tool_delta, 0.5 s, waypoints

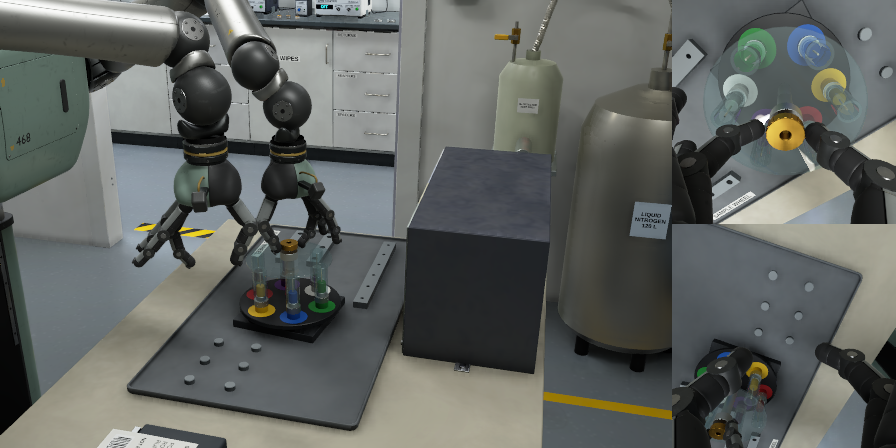R -176 463 992, 0 100 0, -99 0 -11, 49, tips 0 -34 144, 23 100 132, 0 32 146, -23 100 131. L -77 523 1180, -1 100 0, -86 -1 -51, 31, tips 0 26 145, 23 -79 144, 0 -23 146, -23 -79 144. Base. Camera 670, 0 38 92, 100 0 0

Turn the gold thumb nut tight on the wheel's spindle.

R500500500500500500501t500500500i500503497m500500500r500503497 L500501501500501374504t500502500i500481488m500498500r500479487 B500500500
